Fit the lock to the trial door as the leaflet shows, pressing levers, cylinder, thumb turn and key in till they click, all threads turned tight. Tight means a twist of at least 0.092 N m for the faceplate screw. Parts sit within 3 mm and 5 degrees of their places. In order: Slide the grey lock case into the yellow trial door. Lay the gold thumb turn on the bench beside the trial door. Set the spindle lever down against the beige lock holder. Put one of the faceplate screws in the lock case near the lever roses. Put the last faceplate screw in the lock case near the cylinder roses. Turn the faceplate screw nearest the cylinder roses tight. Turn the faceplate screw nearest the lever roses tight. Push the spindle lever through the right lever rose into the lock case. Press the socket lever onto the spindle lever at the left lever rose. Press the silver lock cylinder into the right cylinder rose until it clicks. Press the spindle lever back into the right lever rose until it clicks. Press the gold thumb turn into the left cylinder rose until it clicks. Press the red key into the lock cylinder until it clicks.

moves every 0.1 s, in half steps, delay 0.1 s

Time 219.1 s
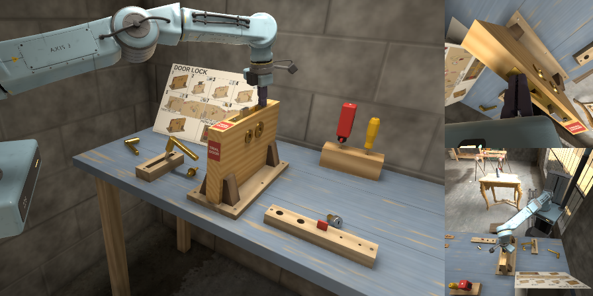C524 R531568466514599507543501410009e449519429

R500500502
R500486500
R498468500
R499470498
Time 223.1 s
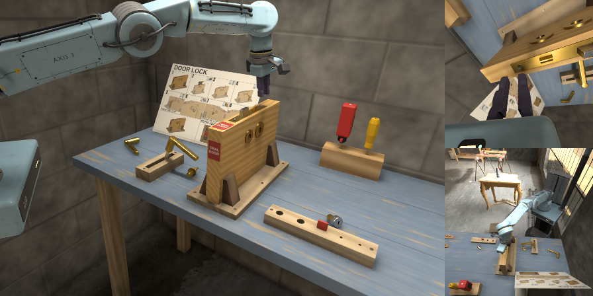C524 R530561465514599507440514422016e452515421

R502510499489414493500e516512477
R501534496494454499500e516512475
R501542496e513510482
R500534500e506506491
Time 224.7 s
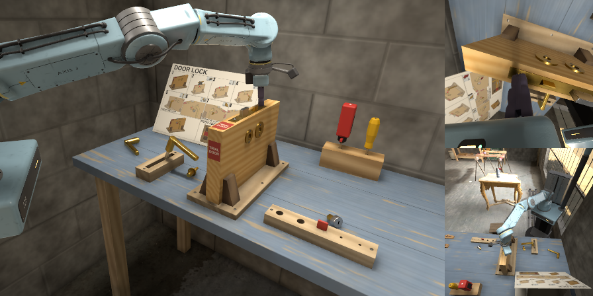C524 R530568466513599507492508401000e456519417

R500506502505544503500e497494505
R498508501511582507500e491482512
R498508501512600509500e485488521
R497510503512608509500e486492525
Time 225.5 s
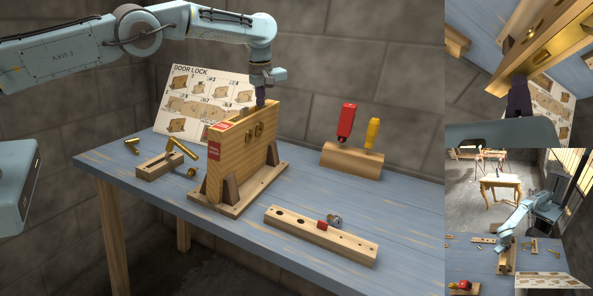C524 R530568466513599507402514484000e452516423

R501508506512602509500
R501508506514602510500
R501508506514602510500
R501508504512604509500
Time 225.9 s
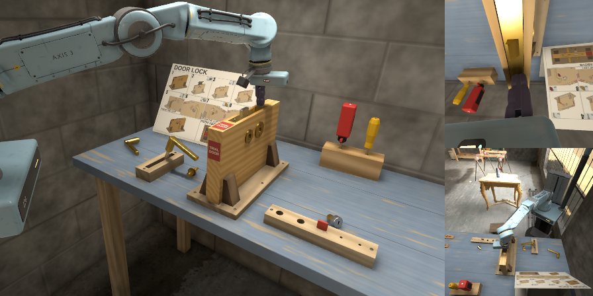C524 R530568467513599507413508549000e452517424

R501508504512604509500
R503508503514604510500
R503508503514604510500
R502508500514606510500
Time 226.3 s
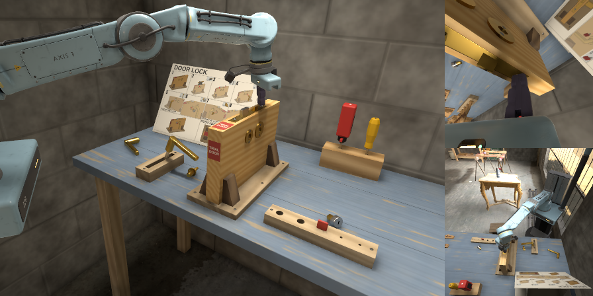C524 R531568467513599507472497596000e452520425

R502508500511588507500
R500508502505546503500
hold
hold
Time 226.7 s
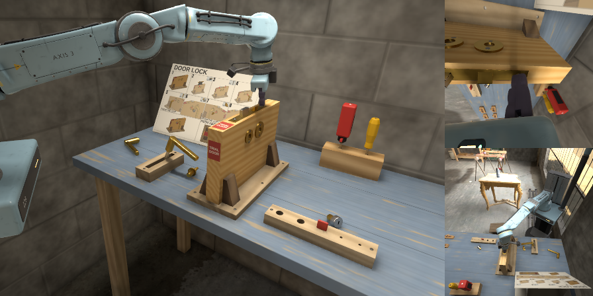C524 R531568466514599507521491597000e451520426

R500500500500500500500
hold
hold
hold
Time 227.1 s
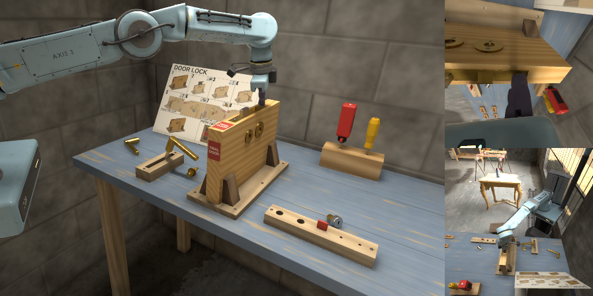C524 R531568466514599507521491597000e451519426

hold
R502502500500500500516
hold
R500502500
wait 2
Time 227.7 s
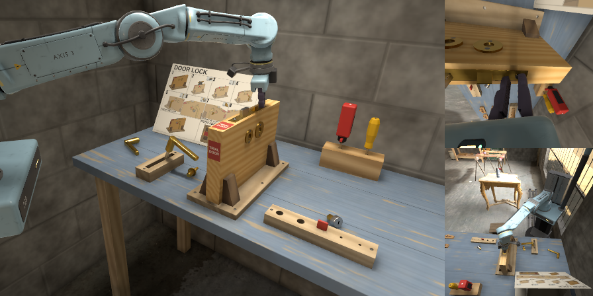C524 R531568467514599507521491597016e451519426

R500488500
R498470500
R497470497
R498484500
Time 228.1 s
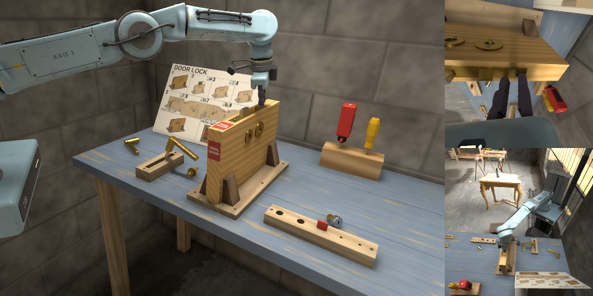C524 R531565467514599507521491597016e451519426

hold
hold
hold
hold
R500498500
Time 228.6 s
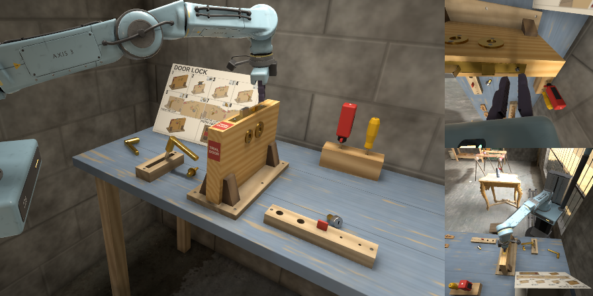C524 R531563466514599507521491597016e451519425

R498490500
R496484501500494500500
R498488501495460497500
R500496500489422493500
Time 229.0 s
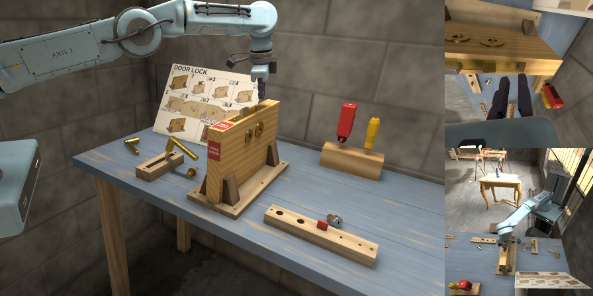C524 R530560467514599507508492599016e451518425

R500500500487406493500
R500500500487404493500
R500500502487404493500
R500500500487404493500
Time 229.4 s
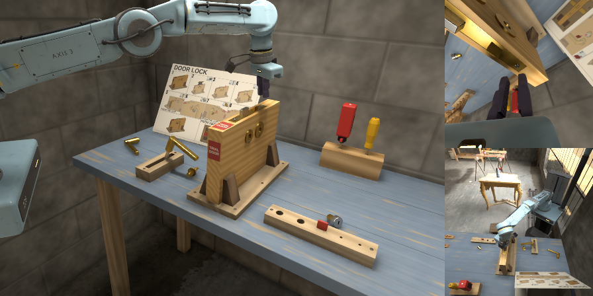C524 R530561467513599507440502580016e451518425

R500500500487404493500
R500500500487404493500
R502500500485402492500
R500500500488402491500
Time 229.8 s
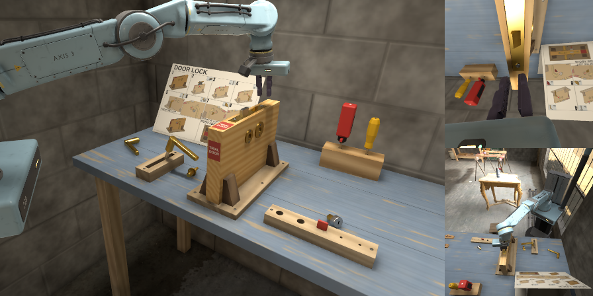C524 R530560467513599507405511529016e452518424

R500500500487402493500
R500498500487402493500
R501502502487402493500
R500500500487400493500e502498490
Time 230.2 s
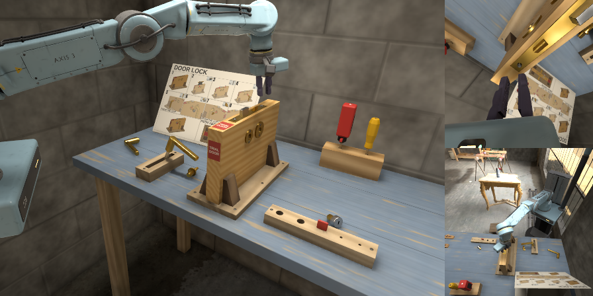C524 R530561467513599507416515448016e452519424

R498498501485394492500
R501500502486394490500e508502485
R500500502488398491500
R503514495491418494500e513496470
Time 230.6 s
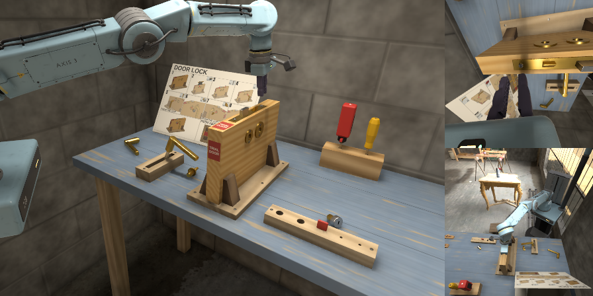C524 R530561467513599507475510404016e453518421

R507536489497464495500
R506546491
R503532497
R499516504
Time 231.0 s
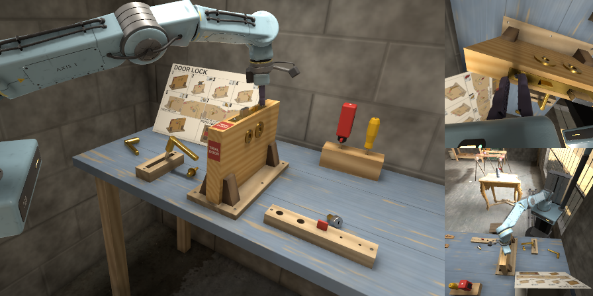C524 R531568465514599508491509401016e456517416

R501508506500500500484
R500506508
R501508506
hold
